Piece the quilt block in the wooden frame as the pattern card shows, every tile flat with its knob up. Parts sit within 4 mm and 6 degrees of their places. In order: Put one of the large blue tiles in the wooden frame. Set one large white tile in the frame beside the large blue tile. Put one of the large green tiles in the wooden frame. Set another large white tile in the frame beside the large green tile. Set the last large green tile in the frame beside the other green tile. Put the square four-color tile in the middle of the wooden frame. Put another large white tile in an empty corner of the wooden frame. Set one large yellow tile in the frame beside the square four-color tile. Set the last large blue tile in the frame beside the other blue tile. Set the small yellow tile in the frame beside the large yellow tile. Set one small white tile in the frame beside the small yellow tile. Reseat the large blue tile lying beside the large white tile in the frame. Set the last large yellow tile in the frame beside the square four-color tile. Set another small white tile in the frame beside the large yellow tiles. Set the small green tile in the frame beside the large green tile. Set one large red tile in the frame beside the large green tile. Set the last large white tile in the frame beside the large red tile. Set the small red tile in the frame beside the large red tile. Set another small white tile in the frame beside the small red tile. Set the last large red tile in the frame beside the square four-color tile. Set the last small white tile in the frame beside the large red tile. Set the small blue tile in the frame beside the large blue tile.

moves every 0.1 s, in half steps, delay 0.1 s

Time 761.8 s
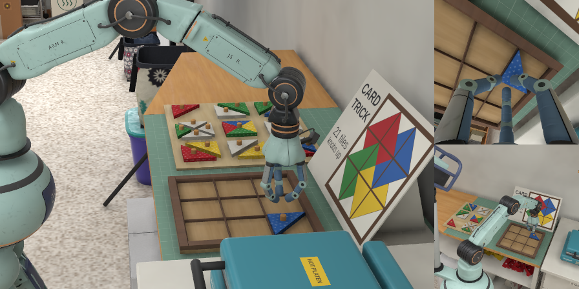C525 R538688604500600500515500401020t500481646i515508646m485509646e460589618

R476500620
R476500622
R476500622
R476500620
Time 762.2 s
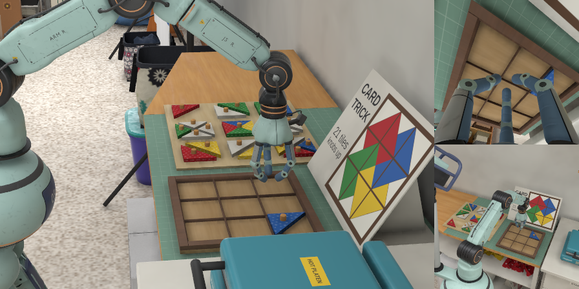C525 R533688629500600500515500401023t500480647i517510646m483510647e458583630

R476500620
R476500622
R476500624
R476500622502500500500
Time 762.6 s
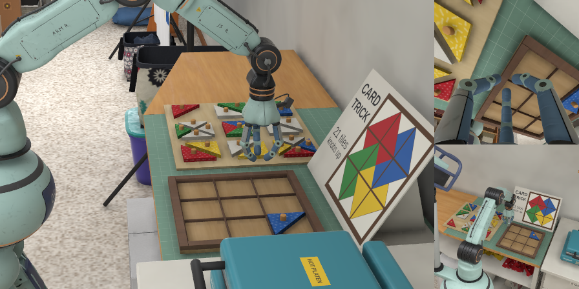C525 R528688655500600500515500401023t500480647i517510647m483510647e455581643

R476500620
R476500622
R476500622
R476500620
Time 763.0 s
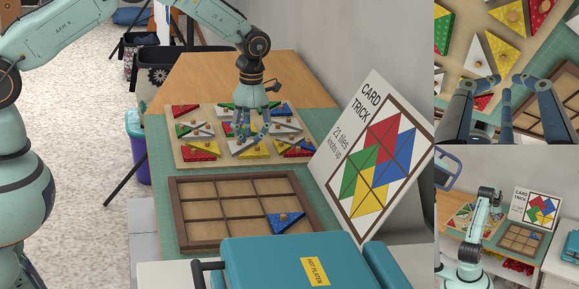C525 R523688682500600500515500401023t500480647i517510647m483510647e452582656

R474500622
R474502622502500498500
R476502624
R478500620
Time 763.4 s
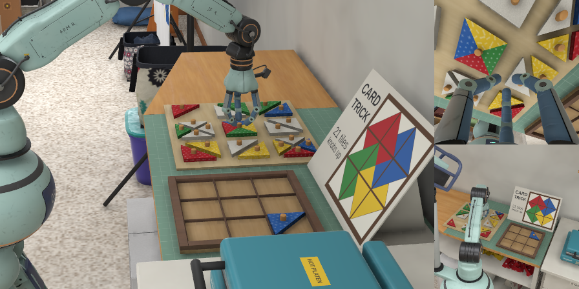C525 R517688709501600500515500401023t500480647i517510647m483510647e450587669

R476500620
R476502616
R477502608
R483504592
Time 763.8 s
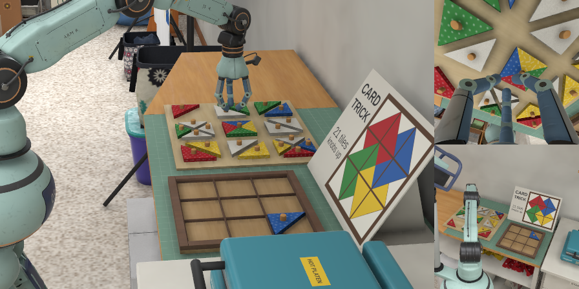C525 R512688735501600500515500401023t500480647i517510647m483510647e447599683

R487506572
R491508546
R494506524
R498508510
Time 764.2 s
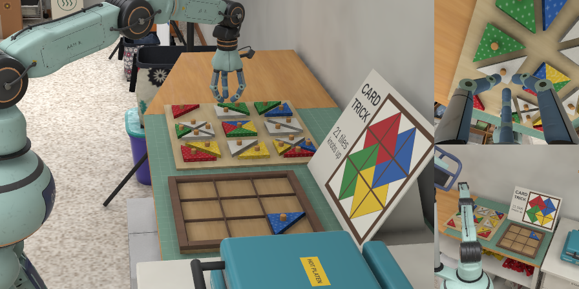C525 R509689751501600500515500401023t500480647i517510647m483510647e446615692

R500508504
R502508502
R502504500
R500504500
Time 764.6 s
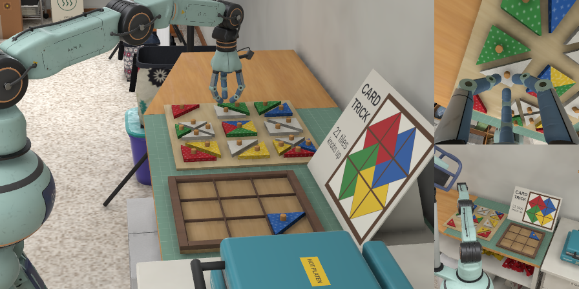C525 R509690753501600501515501401023t500480647i517510647m483510647e446618693

R500502500
hold
hold
R500508500
R500516500
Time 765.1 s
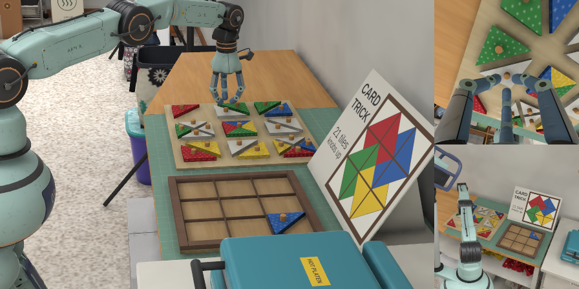C525 R509691753501600501515501401023t500480647i517510647m483510647e446618693

R498524500
R498528500
R500526500
R500518500t500505500i496498500m504498500
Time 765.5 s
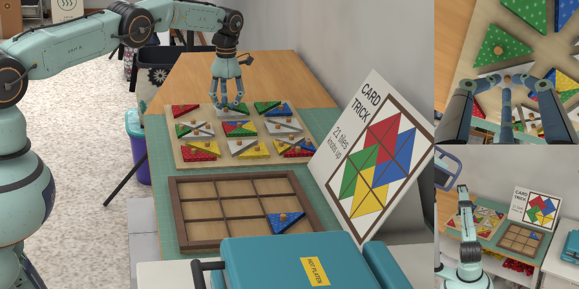C525 R509696753501600501515501401023t500480647i517510647m483510647e446620693

hold
R500502500t500505500i496497500m505497500
Rt500505500i496497500m505497500
Rt500505500i495497500m504497500
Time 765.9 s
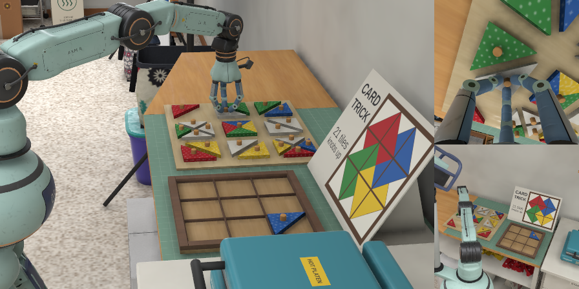C525 R509698753501600501515501401015t500485647i514508647m487508647e446621693

Rt500505500i500500499m505497500
Rt500503498i495497497m504498497
Rt500508495i488493493m511494493
Rt500513492i481489488m517490488
